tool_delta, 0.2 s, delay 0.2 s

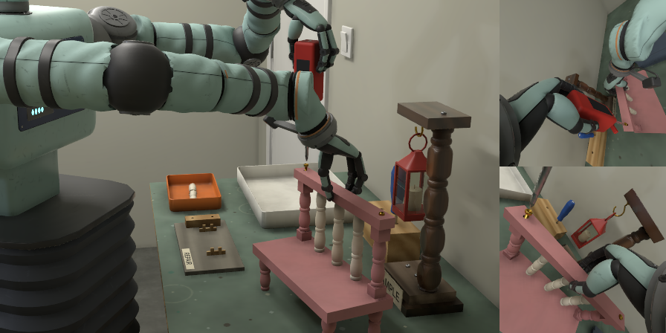R 154 373 1054, 2 100 -2, 90 -1 43, 22, tips 13 21 104, 18 56 105, 4 56 105. L 107 173 1160, 2 100 5, -83 -1 56, 36, tips 11 -11 105, 18 -60 105, 4 -60 105. Base. Camera 1415, 0 30 96, 100 0 0

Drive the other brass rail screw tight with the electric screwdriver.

R500499504500500500485t502529488i499483494m501489495 L500500515500500500485t501473494i500514496m500509497 B500500500
